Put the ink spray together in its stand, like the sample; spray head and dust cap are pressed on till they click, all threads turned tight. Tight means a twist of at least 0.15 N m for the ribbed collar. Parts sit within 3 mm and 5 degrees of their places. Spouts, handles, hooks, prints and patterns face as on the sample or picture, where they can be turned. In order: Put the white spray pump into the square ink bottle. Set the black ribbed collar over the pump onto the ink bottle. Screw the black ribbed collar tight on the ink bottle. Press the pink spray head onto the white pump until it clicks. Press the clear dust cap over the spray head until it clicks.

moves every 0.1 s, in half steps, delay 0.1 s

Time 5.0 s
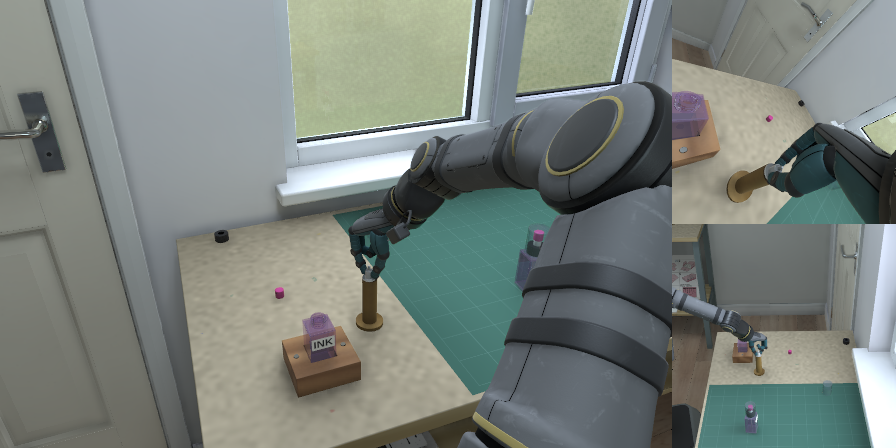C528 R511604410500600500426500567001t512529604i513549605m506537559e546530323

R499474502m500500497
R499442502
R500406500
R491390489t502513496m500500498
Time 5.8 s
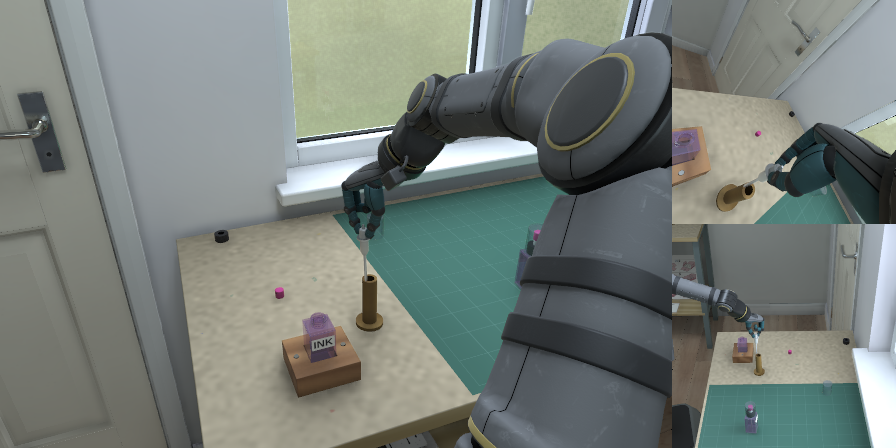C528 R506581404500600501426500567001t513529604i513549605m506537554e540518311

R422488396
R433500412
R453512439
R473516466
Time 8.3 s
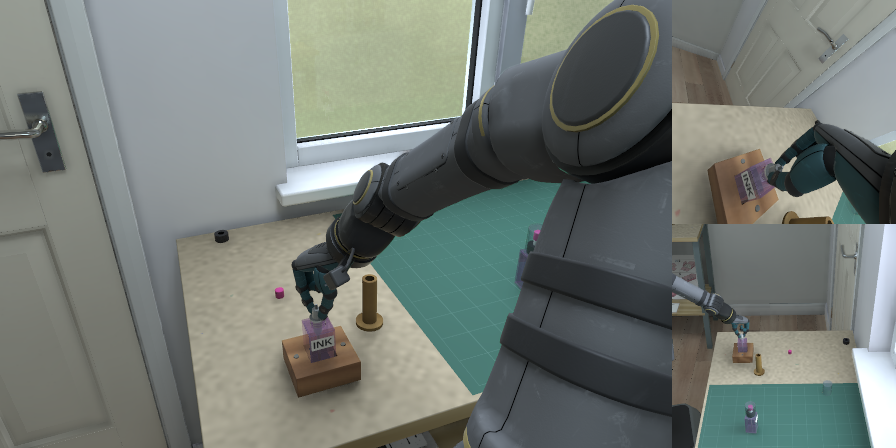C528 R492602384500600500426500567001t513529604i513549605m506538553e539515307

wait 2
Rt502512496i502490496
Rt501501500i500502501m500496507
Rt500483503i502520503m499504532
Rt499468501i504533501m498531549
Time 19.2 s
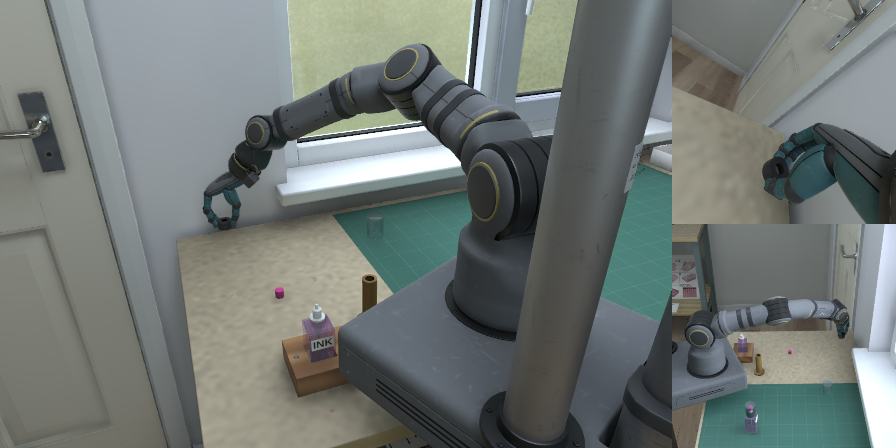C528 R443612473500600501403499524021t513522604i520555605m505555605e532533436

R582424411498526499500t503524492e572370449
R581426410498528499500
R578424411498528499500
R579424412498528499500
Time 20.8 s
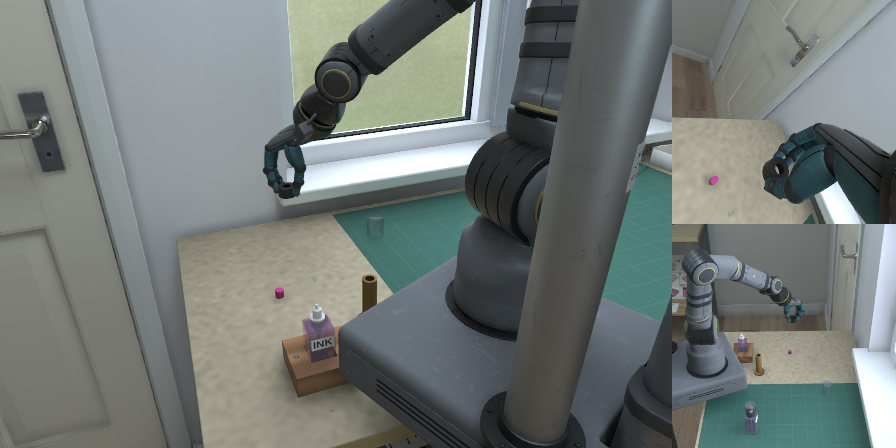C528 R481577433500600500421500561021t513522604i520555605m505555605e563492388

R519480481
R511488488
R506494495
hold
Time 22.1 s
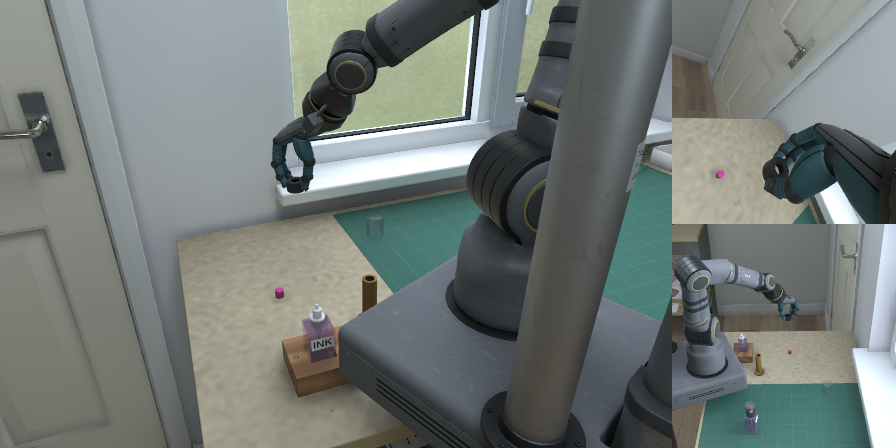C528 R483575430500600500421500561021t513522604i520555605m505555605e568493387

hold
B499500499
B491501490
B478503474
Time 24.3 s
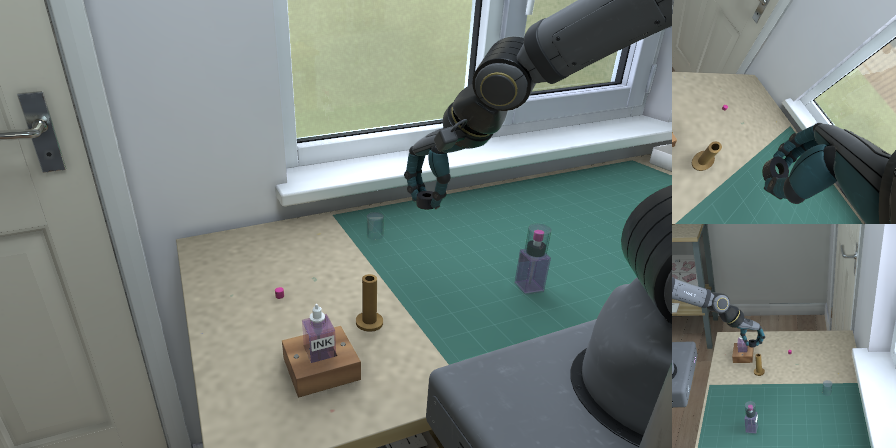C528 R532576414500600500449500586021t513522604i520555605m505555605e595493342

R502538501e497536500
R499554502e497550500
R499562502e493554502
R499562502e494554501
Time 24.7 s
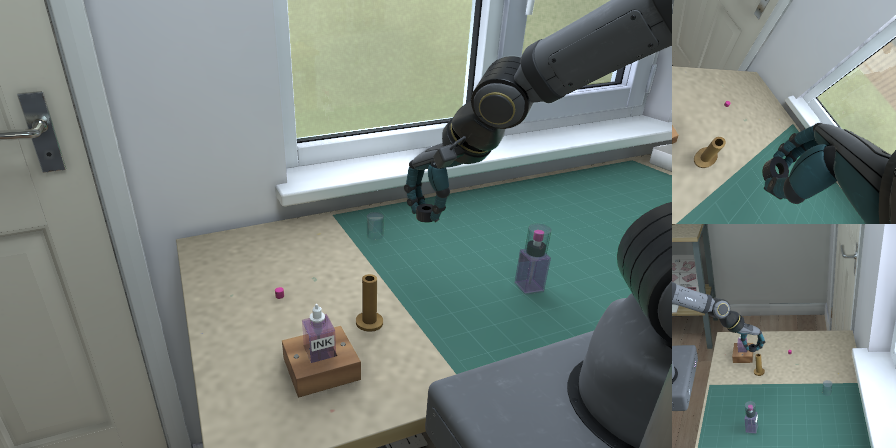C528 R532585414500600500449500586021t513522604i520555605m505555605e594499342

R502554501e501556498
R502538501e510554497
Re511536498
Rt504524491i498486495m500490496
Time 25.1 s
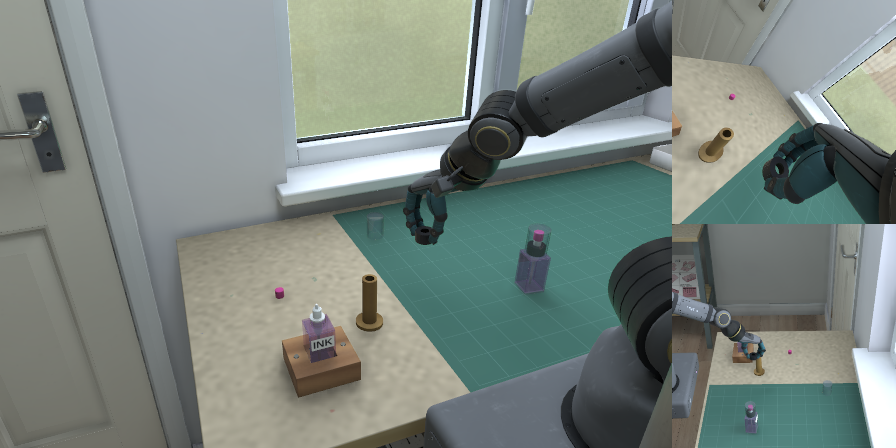C528 R532591414500600500449500586021t513522604i520555605m505555605e595508342

hold
hold
hold
Re479494487
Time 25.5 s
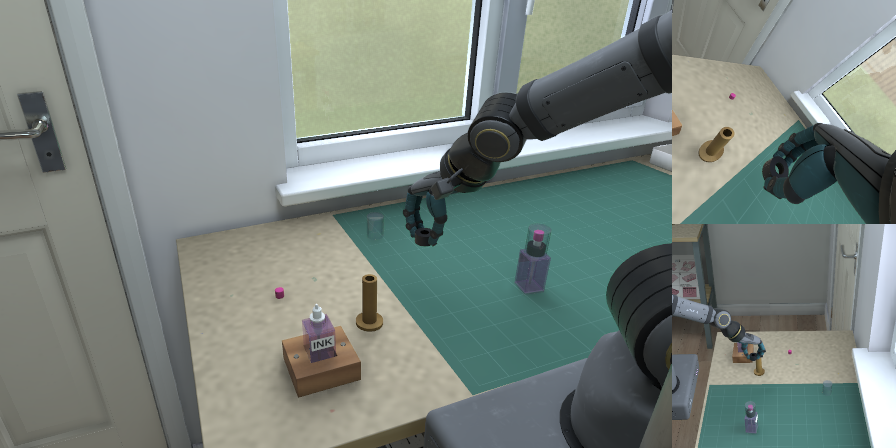C528 R532591414500600500449500586021t513522604i521555605m505555605e595508342

Re467490478
Re457490474
Re459492475
Re461494479
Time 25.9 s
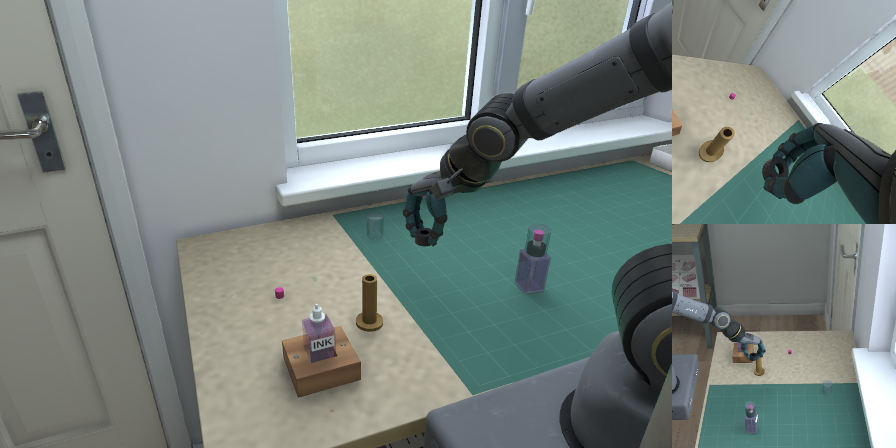C528 R532591414500600500449500586021t513522604i521555605m505555605e590507338

Re464494481
Re466496482
Re467496484
Re470498483
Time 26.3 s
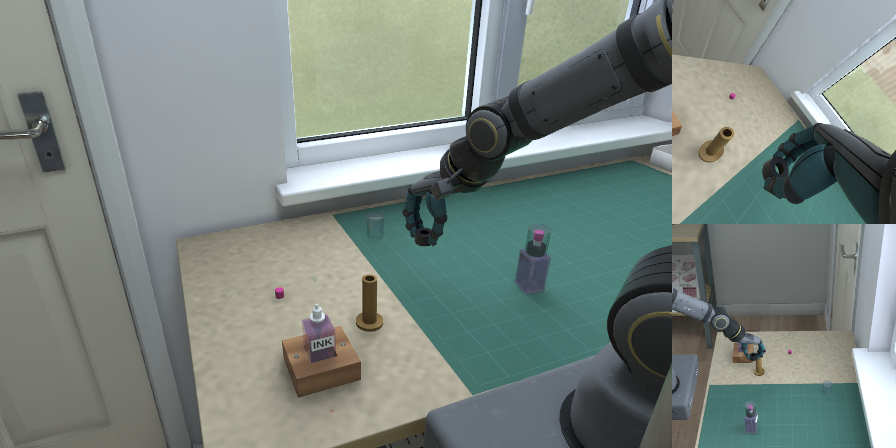C528 R532591414500600500449500586021t513522604i521555605m505555605e584506335

Re472500484
Re471500486
Re471500486
Re469500485
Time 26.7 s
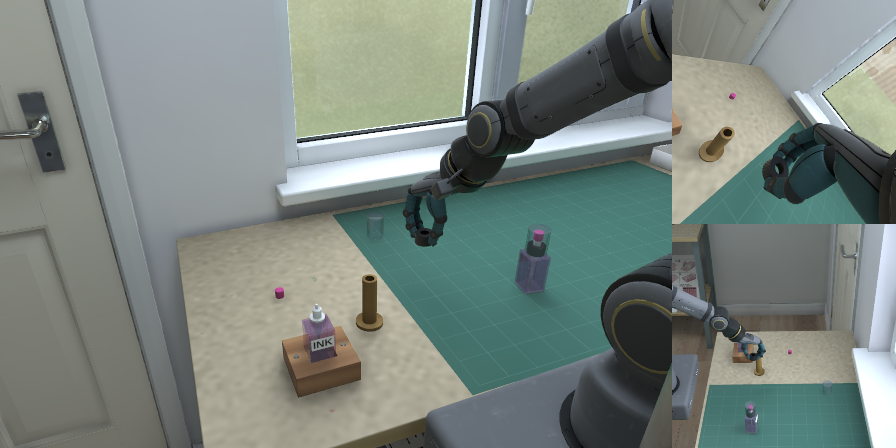C528 R532591414500600500449500586021t513522604i521555605m505555605e579506332

Re469502485
R494500498
R479500487e477502483
R457500471500498500500
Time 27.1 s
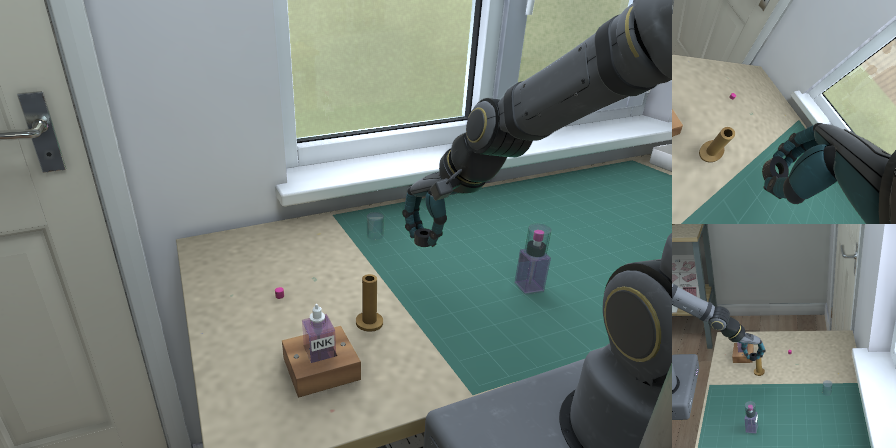C528 R530591413500600500449500586021t513522604i521555605m505555605e575506330

R429500448500494500500
R405502433500478500500
R392502424500444500500
R387504420499412502500
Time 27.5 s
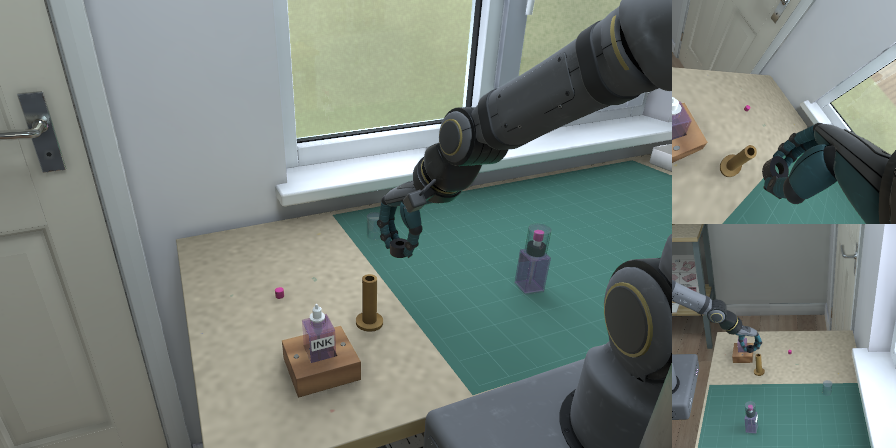C528 R515591402500600500435500576021t513522604i521555605m505555605e573506327

R387504417499388502500
R390506420499374502500
R396506426500368500500
R412506441499364502500
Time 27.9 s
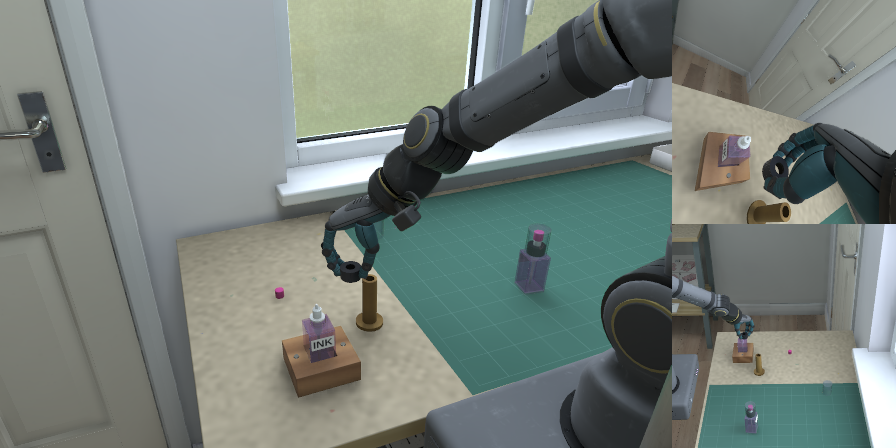C528 R497592388501600500401501516021t513522604i521555605m505555605e574505339

R441506462499362502500
R471506482498362503500
R491506496498362503500e442534599
R500506500499362502500
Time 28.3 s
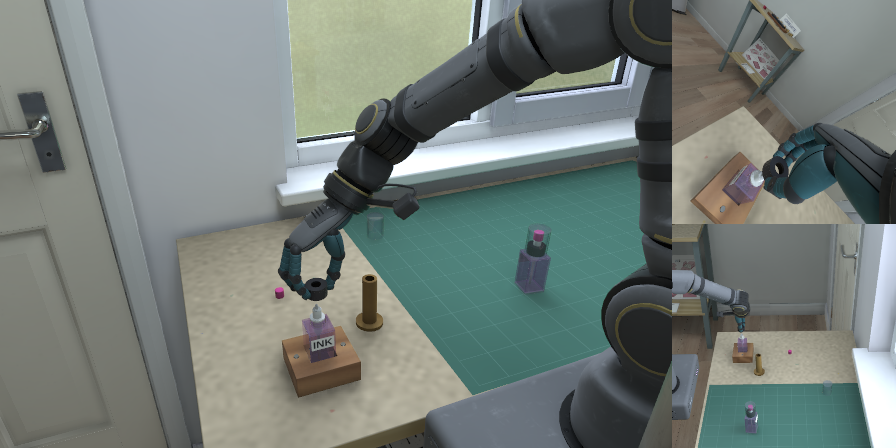C528 R491593384501600500420501440021t513522604i521555605m505555605e563509354

R502506504499364502500
R503506502499364502500
R503506502498364499500
R503506502498364499500
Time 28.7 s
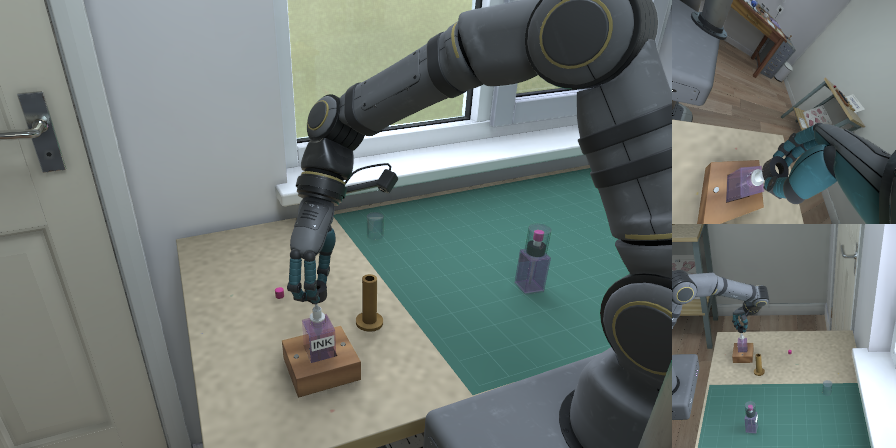C528 R491594384500600500486500401021t513522604i521555605m505555605e553517368

R503506502500364500500
R500504503500366500500
R502504501500372500500
R500504500501386498500
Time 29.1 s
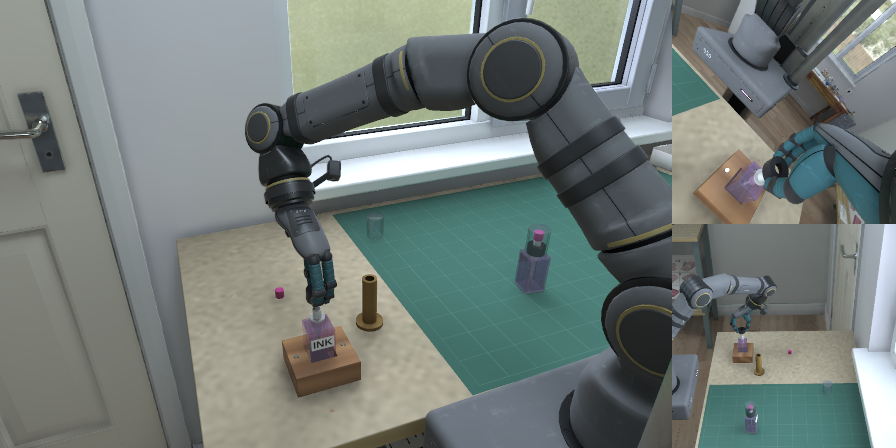C528 R491595384500600500558500419021t513522604i521555605m505555605e543526373

R500502500501414498500
R502500501501442498500
R502500501500468500500
hold
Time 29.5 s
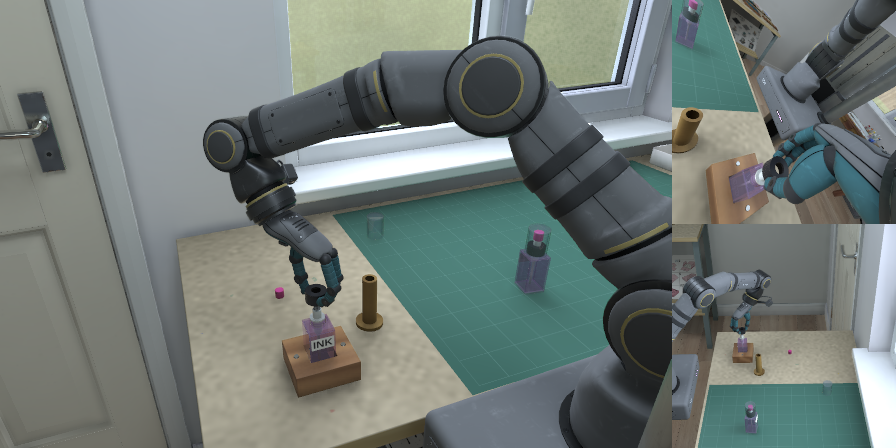C528 R491596384500600500581500442021t513522604i521555605m505555605e539528371

hold
hold
R502498501500500500500
hold
hold
R502500501
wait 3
R503500500
R503504500
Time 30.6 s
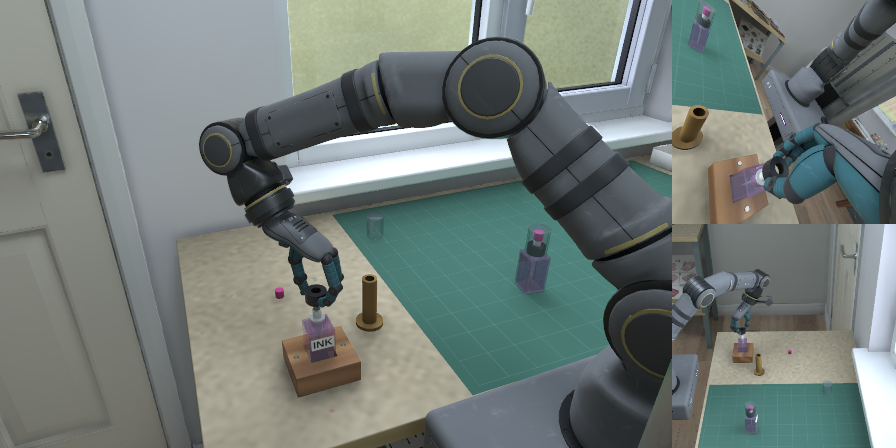C528 R491596384500600500582500443021t513522604i521555605m505555605e539528371

R503508500
R502512501
R502514501
R502514501
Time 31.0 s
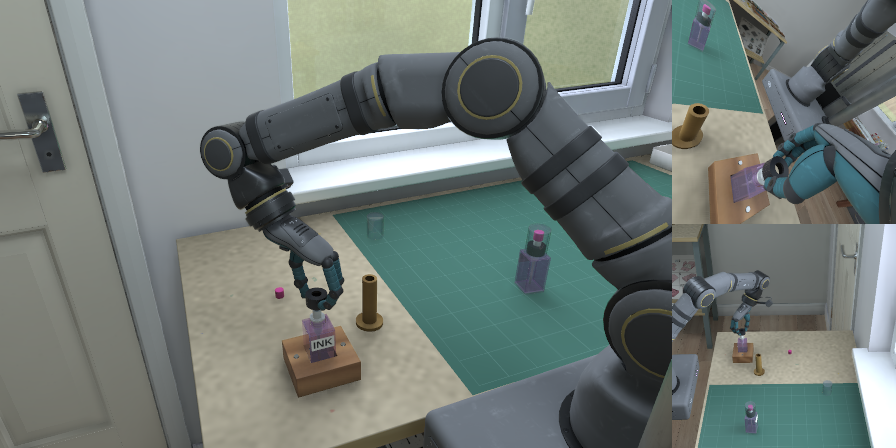C528 R491598384500600500582500443021t513522604i521555605m505555605e539528372

R502514501
R502514501
R502512501
R502512501
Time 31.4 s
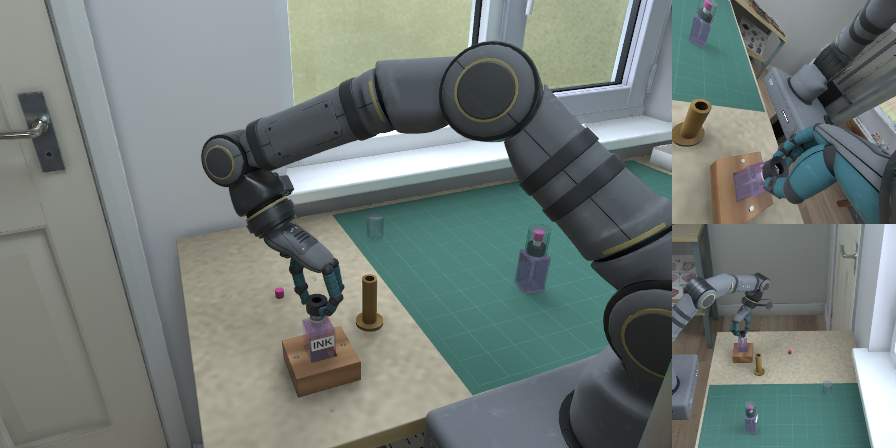C528 R491600384500600500582500443021t513522604i521555605m505555605e538529372

R502512501
R502514501
R502514501
R502514501
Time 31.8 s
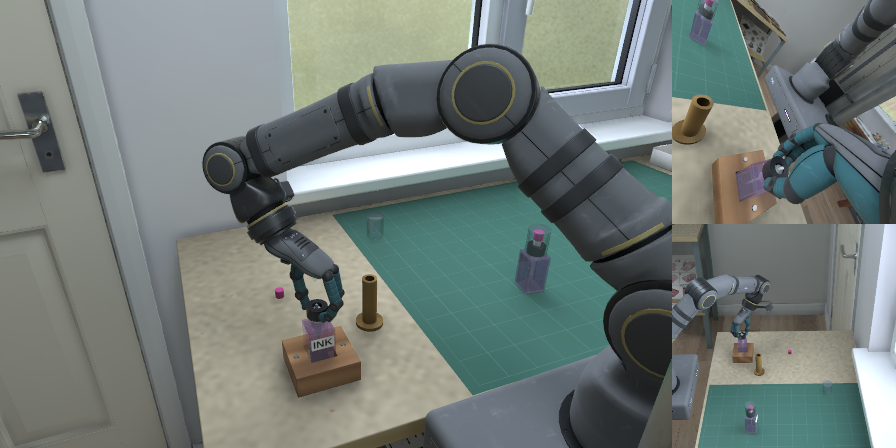C528 R491602384500600500582500443021t513522604i521555605m505555605e538530372

R502498501
hold
hold
hold
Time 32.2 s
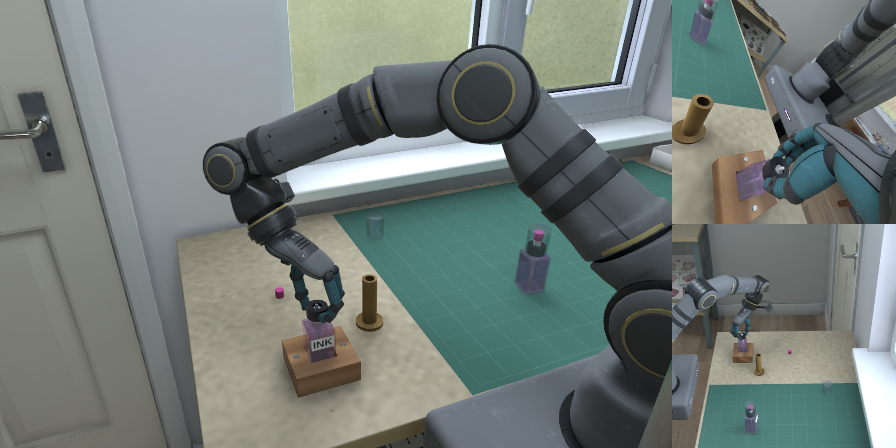C528 R491602384500600500582500443021t513522604i521555605m505555605e538530372

hold
hold
hold
hold
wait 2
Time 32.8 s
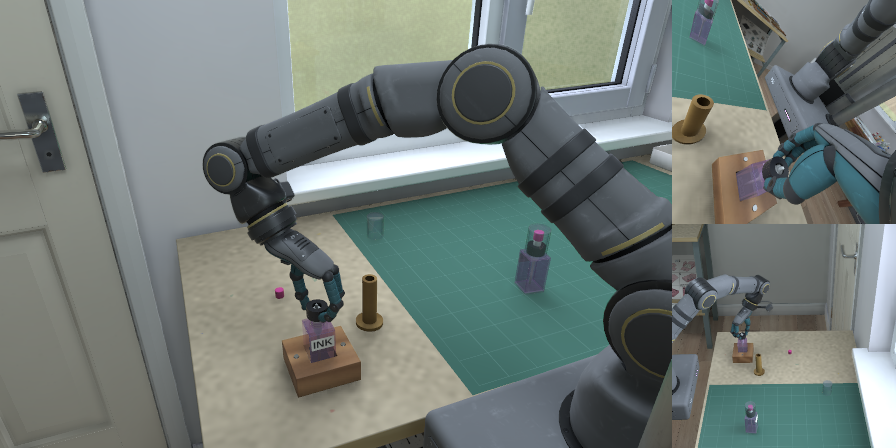C528 R491602384500600500582500443021t513522604i521555605m505555605e538530372

R501496498
R501494498
hold
R503498500
R503504500
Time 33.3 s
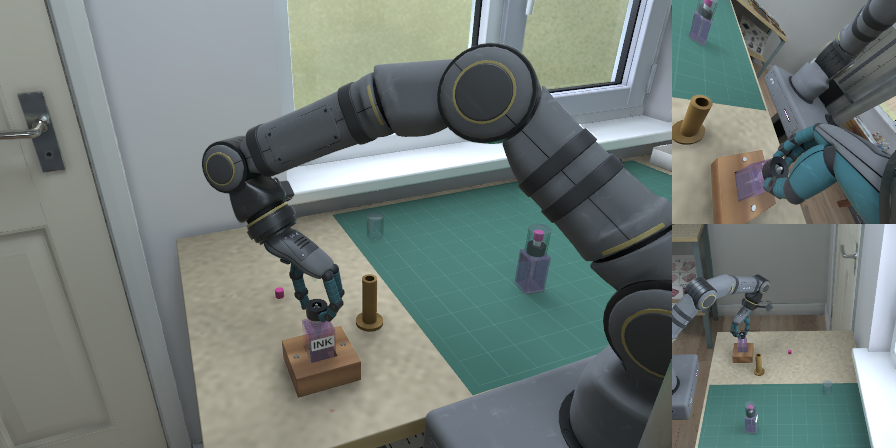C528 R491602384500600500582500443021t513522604i521555605m505555605e538529372

R503510500
R502512501
R502514501
R502514501
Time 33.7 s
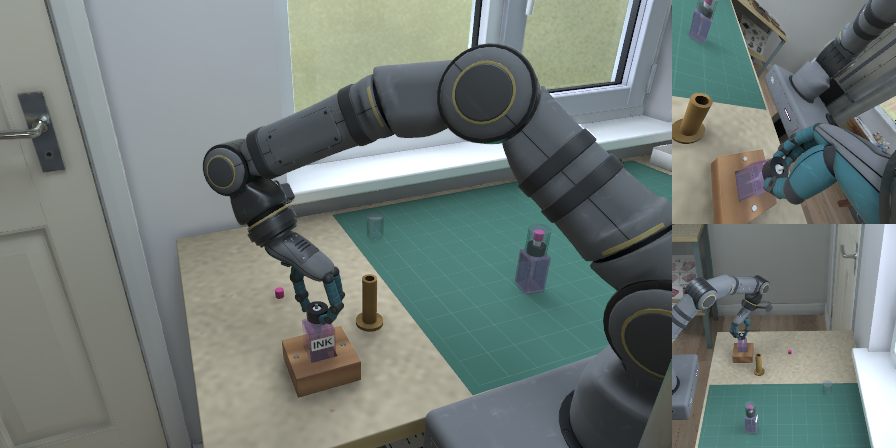C528 R492603384500600500582500443021t513522604i521555605m505555605e538530372

R502512501
R502498501
hold
hold
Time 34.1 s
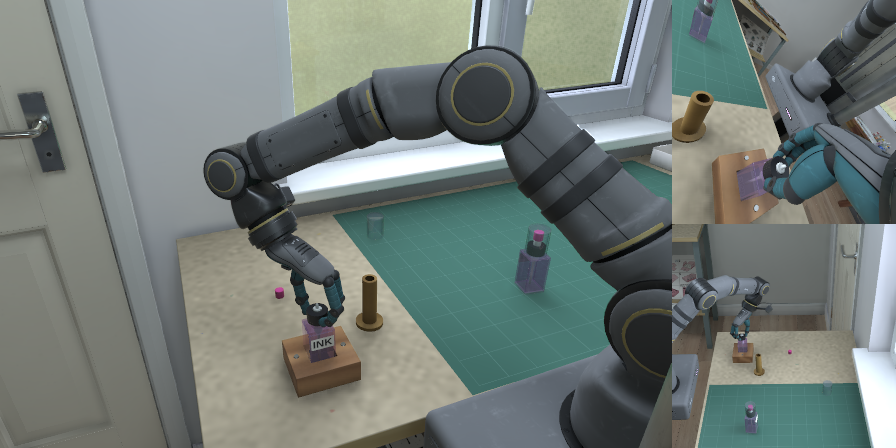C528 R492603384500600500582500443021t513522604i521555605m505555605e538530372

hold
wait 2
R502500501500520500500
R502500501500546500500
R502500501500582500500t502524492i497486495
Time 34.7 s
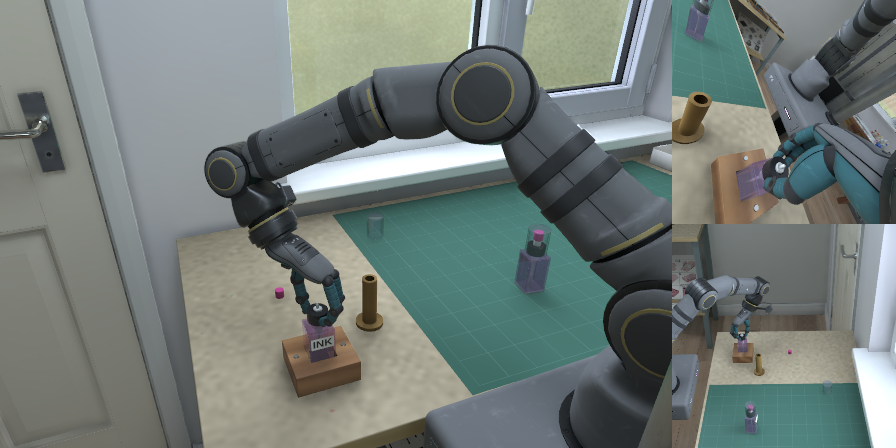C528 R492603384500600500577500436021t513522604i521555605m505555605e538530373

R503500500500612500500
R500500500500632500500
R500500500499642502500
R500500500499644502500
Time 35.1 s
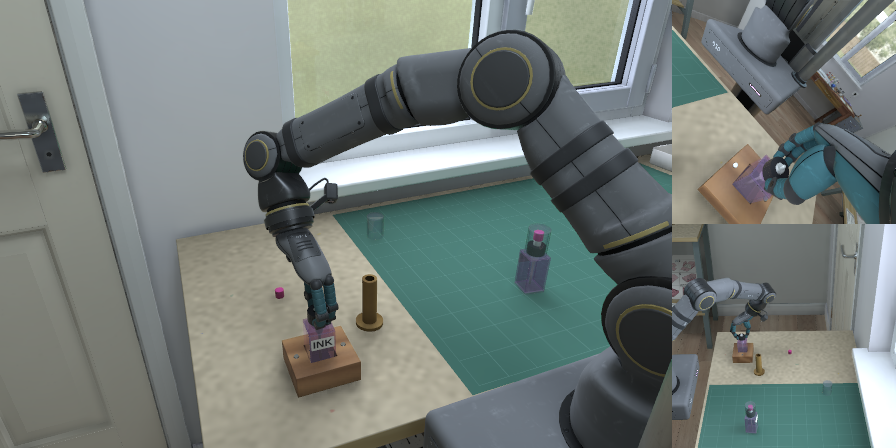C528 R492604384500600500508500400021t512521604i520555605m505555605e546525375

R502500501499644502500
R502500501500642500500
R502500501500642500500
R502500501499642502500
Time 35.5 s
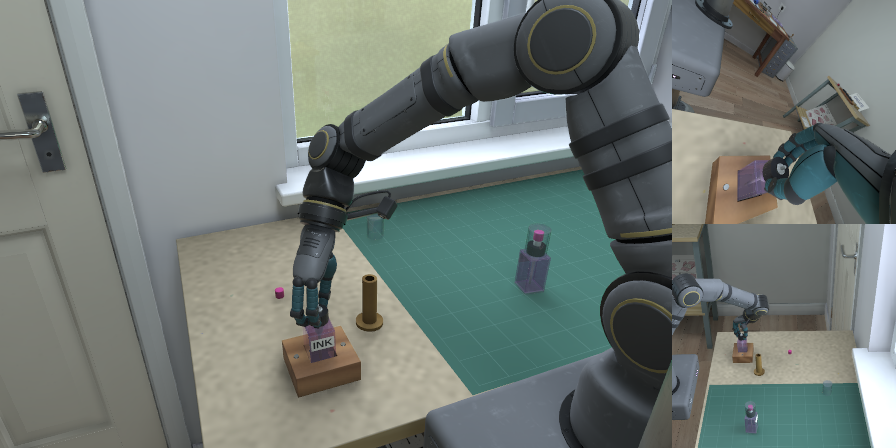C528 R491603384501600500433501426021t512521604i520555605m505555605e558515367

R502500501499644502500
R503502502499644502500t505524492
R503502502500636500500
R503500502500606500500
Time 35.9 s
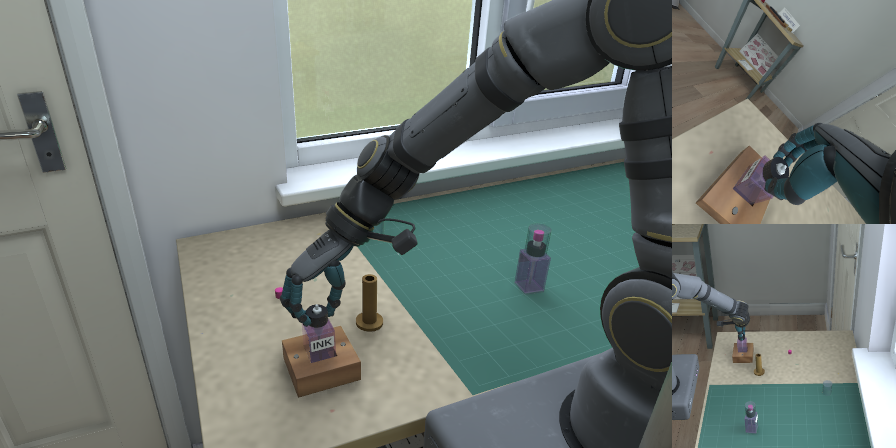C528 R492604384500600499400500498021t512521604i520555605m505555605e566508353

R502500501500572500500
R500500500500544500500
R500502500500532500500
R500502500500530500500
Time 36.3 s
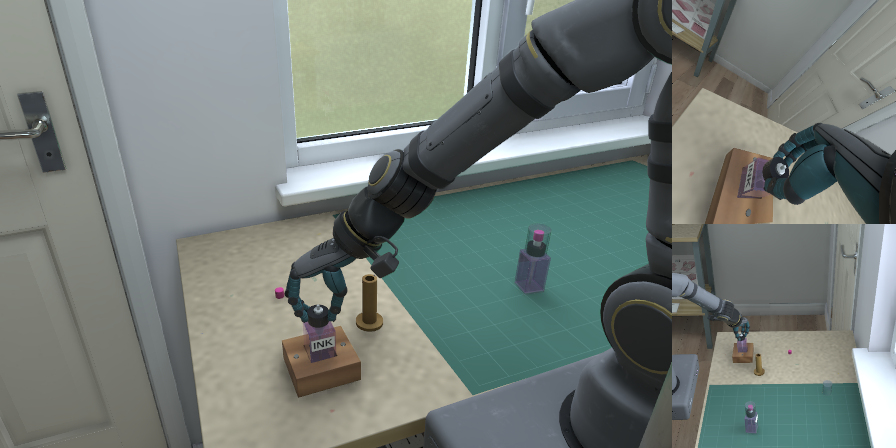C528 R492604384500600499404500526021t512521604i520555605m505555605e568506347

R500502500500530500500
R502502501500530500500
R502502501500528500500
R502502501501528498500
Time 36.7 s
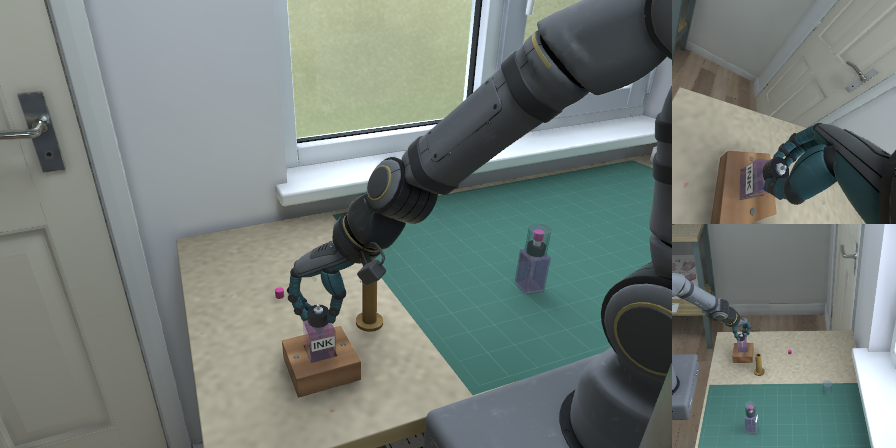C528 R492604384500600500410500543021t513521604i520555605m505555605e568506345

R500502500501528498500
R500500500500530500500
R500502500500530500500
R502502501500530500500
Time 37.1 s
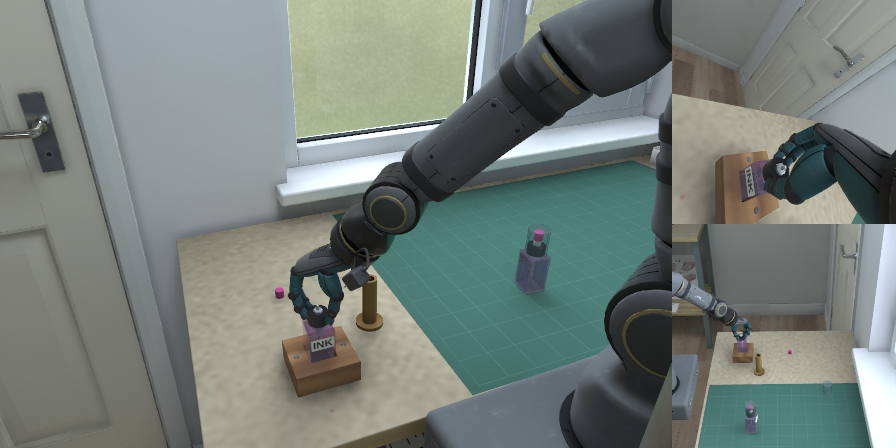C528 R492604384499600499417500555021t513521604i520555605m505555605e568506343

R500502503501532498500
R500500503501532498500
R500500503501532498500
R500500503500532500500
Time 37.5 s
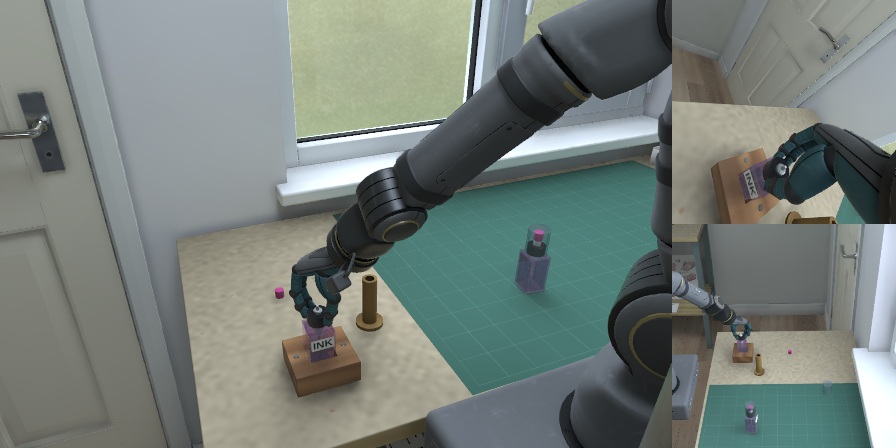C528 R492604384500600499428500569021t513521604i520555605m505555605e568506343

R500500503500530500500
R500500503500542500500
R500500503500574500500
R499500502500608500500
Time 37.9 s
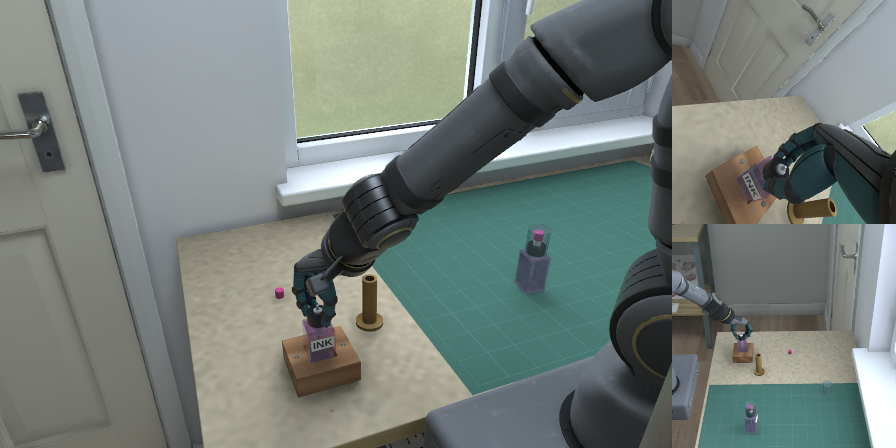C528 R492604384500600499454500589021t513521604i520555605m505555605e565507344

R500500503500630500500e423522520
R502500501500640500500
R503500500501642498500
R501500498501644498500
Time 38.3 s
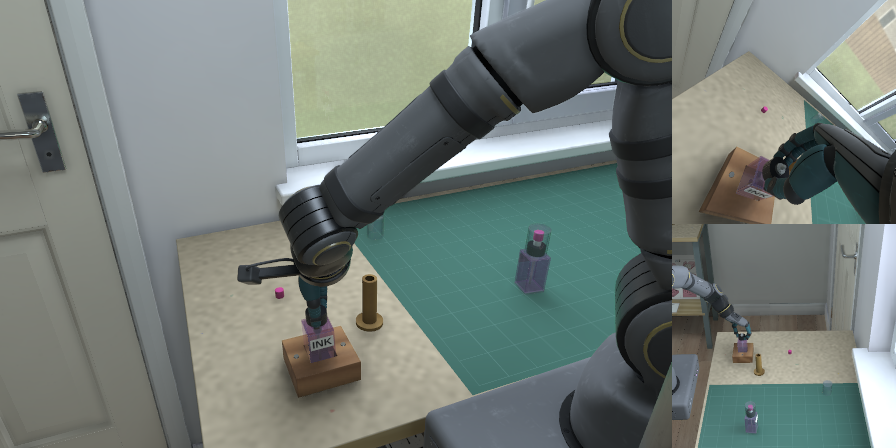C528 R492604384499600500531500595021t513521604i520555605m505555605e552511347

R501502498501644498500
R501502498500644500500
R503502500498644499500
R503500500498642499500
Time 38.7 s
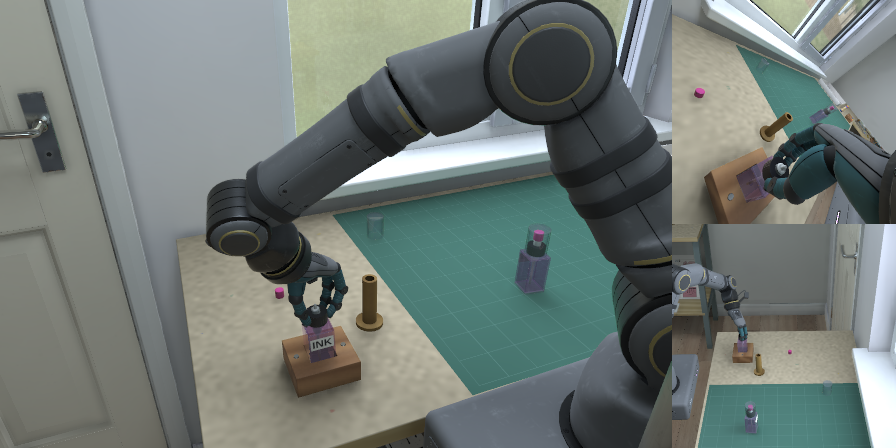C528 R492604384500600501591500541021t513521604i520555605m505555605e538520353

R502500501498642499500
R502500501500634500500t503516495i498491497m500494498e464542526
R502502501500612500500t501504499i499498499m500499499e465532494
R500500500500584500500t500499500i500501500m500501500e465524470
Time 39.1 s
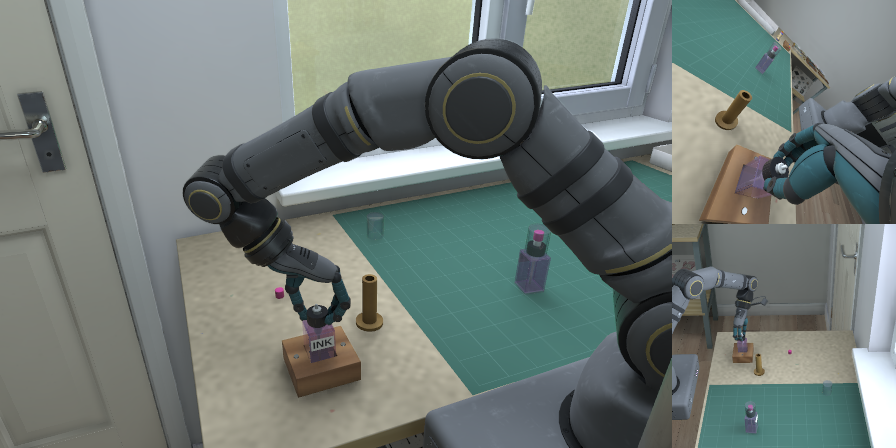C528 R492604384501600500597499476022t513521604i520555605m505555605e531527357

R499498502499548502500t499499500i500501500m500502500
R499498502t500498500i500501500m500502500
Rt500498500i500502500m500503500
Rt500494500i500507500m500507500
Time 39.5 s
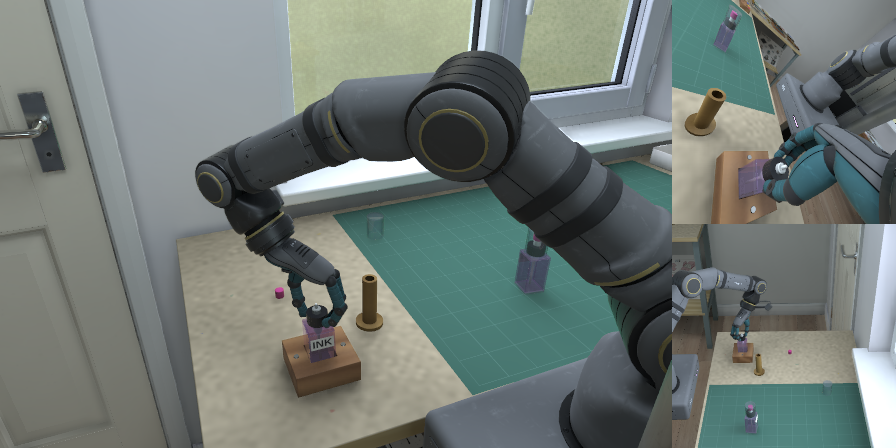C528 R492604384500600500590500456028t513518604i520558605m505558605e528529354

Rt500495500i500508500
Rt500497500i500505500
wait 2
R504498501
hold
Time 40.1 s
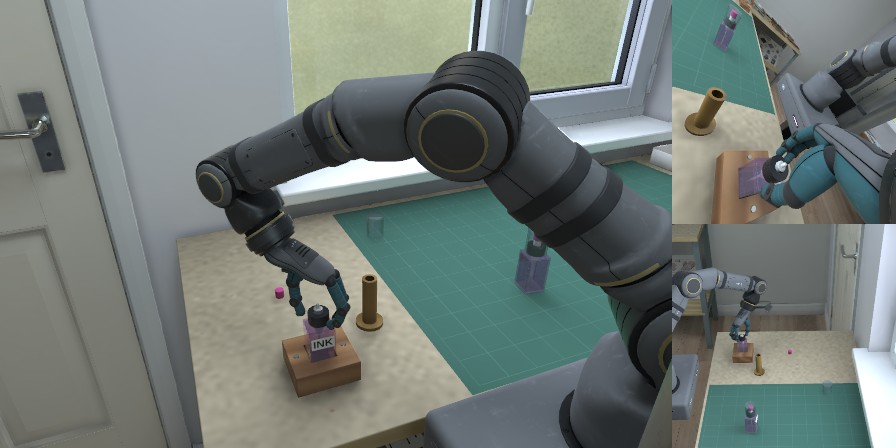C528 R492604384500600500590500456037t513514604i520564605m505564605e528529354

hold
hold
R502498501500480500500
R502498501500454500500
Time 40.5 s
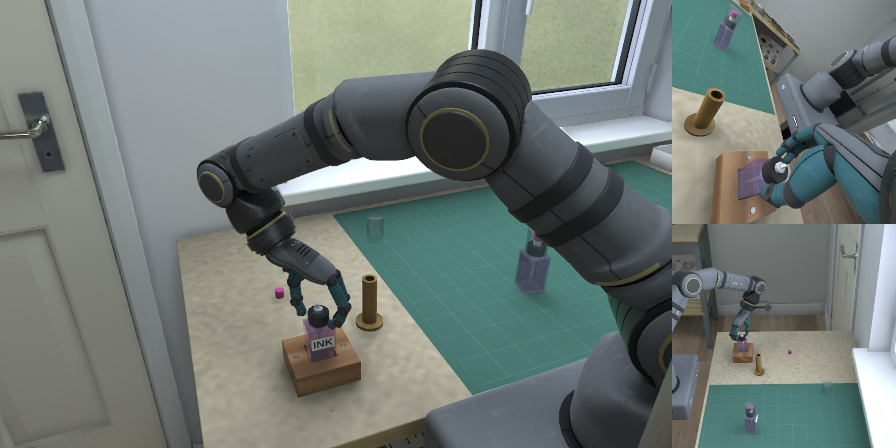C528 R492604384500600500592500461037t513514604i520564605m505564605e528529353

R502500501500416500500
R502500501500386500500
R500498500500366500500
R500498500500358500500
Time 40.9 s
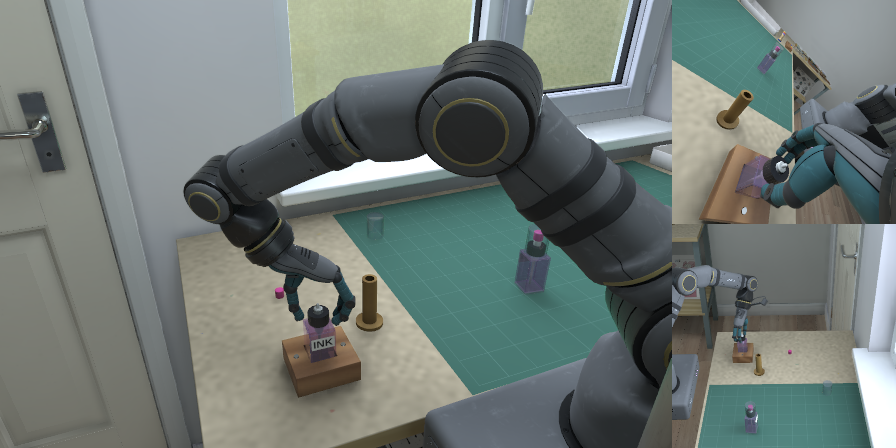C528 R492604384500600500597500523037t513514604i520564605m505564605e531524348

R500498500502356501500
R502498501502356501500
R500498500500356500500
R502498501501356498500
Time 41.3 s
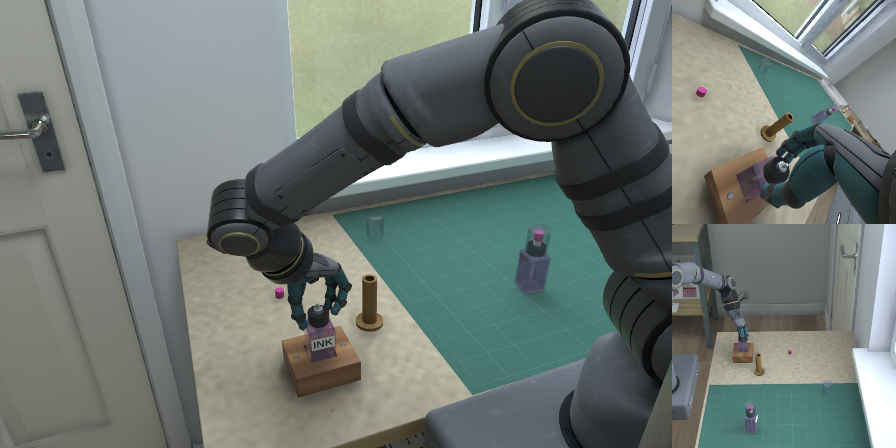C528 R492604384499600500557500582037t513514604i520564605m505564605e543515342

R500498500501356498500
R501500498500356500500
R503500500500356500500
R503500500500362500500
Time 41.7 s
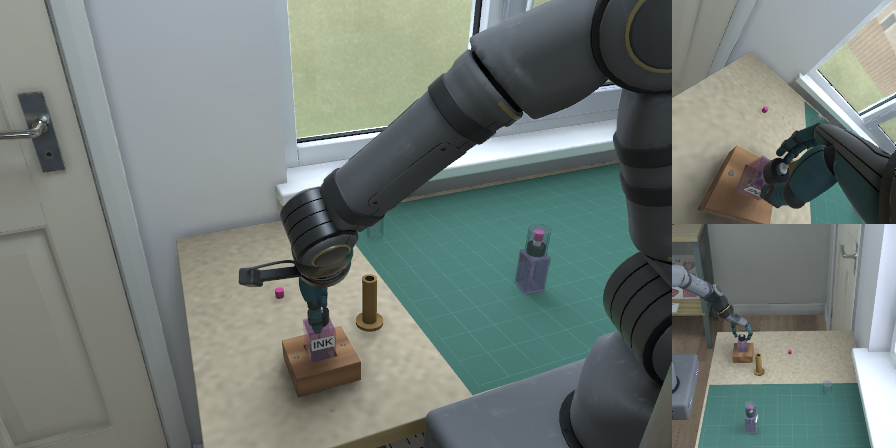C528 R492604384500600500468500595037t513514604i520564605m505564605e559508342

R503498500502392501500
R501498498500428503500
R500498500499456502500
R500500500497470500500
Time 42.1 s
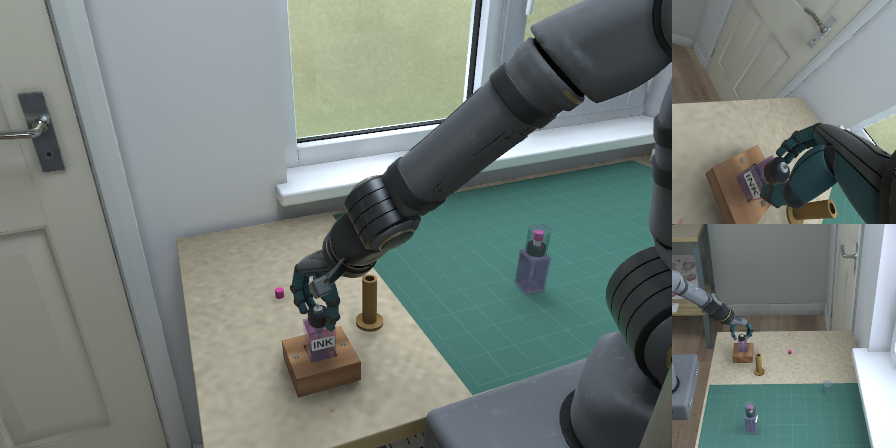C528 R492604384500600500433500574037t513514604i520564605m505564605e567506342

R500500503498472499500
R502500501500474500500
R502500501500472500500
R500500500500472500500
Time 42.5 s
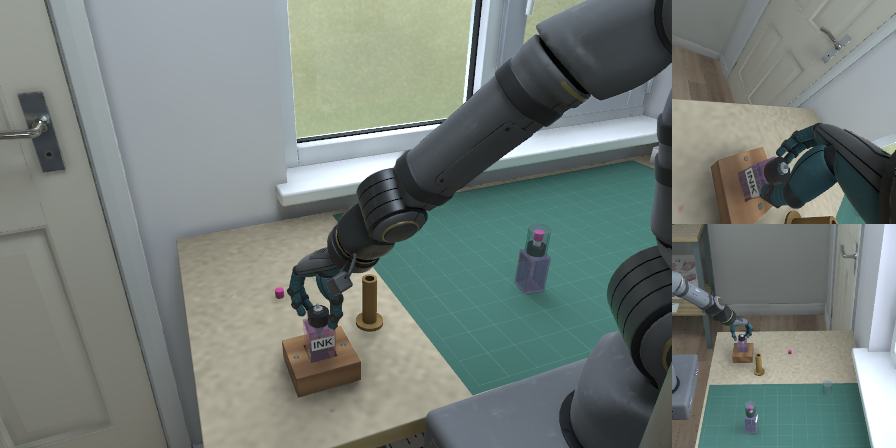C528 R492604384500600500422500563037t513514604i520564605m505564605e568506343

R500500500500472500500
R500500503500472500500
R500500503500472500500
R500498503500468500500
